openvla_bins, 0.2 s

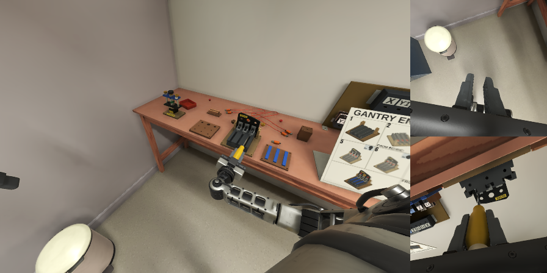R 156 76 633, 53 -55 65, -84 -46 30, 25. L -370 88 245, -15 49 86, 91 -26 31, 18. Base. Camera 537, 0 -76 -64

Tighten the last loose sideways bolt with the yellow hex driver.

129 128 128 80 177 70 36 128 128 128 128 128 128 41 128 128 128
